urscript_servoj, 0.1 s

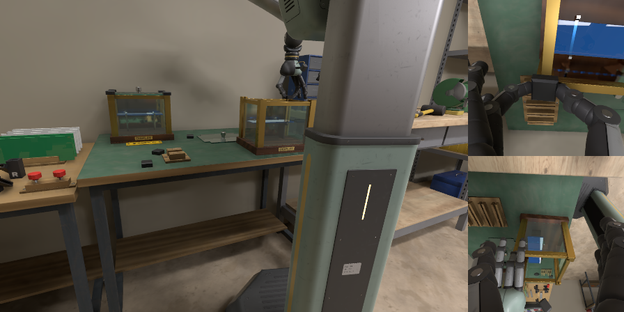R joints 119 59 -120 124 -66 22 -47, 413 -223 1074, -10 29 -95, -93 -38 -1, 126, tips 0 -75 145, 23 74 147, 0 74 147, -23 74 147. L joints 102 4 -111 101 -67 7 110, 444 -37 991, 2 -1 -100, -22 98 -1, 24, tips 0 20 142, 23 -77 145, 0 -22 145, -23 -77 145. Torso joints 825. Base. Camera -588 359 1027, 95 -15 -29, -14 -99 3
servoj([2.0736, 1.0370, -2.0942, 2.1628, -1.1450, 0.3837, -0.8265]) # right
rq_move(0) # right
set_thumb([0.000, -0.075, 0.145]) # right
set_index([0.023, 0.074, 0.147]) # right
set_middle([0.000, 0.074, 0.147]) # right
set_ring([-0.023, 0.074, 0.147]) # right
servoj([1.7846, 0.0682, -1.9455, 1.7697, -1.1700, 0.1169, 1.9125]) # left
rq_move(206) # left
set_thumb([0.000, 0.020, 0.142]) # left
set_index([0.023, -0.077, 0.145]) # left
set_middle([0.000, -0.022, 0.145]) # left
set_ring([-0.023, -0.077, 0.145]) # left
set_torso([0.825])
set_base([0.000, 0.000, 0.0000])

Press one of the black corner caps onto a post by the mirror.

servoj([2.0763, 1.0331, -2.0928, 2.1546, -1.1481, 0.3917, -0.8292]) # right
servoj([1.7560, 0.0658, -1.9678, 1.7569, -1.1481, 0.0961, 1.8999]) # left
rq_move(235) # left
set_thumb([0.000, -0.012, 0.126]) # left
set_middle([0.000, 0.027, 0.115]) # left
set_ring([-0.023, -0.078, 0.145]) # left
set_torso([0.823])
set_base([0.000, 0.000, -0.0007])
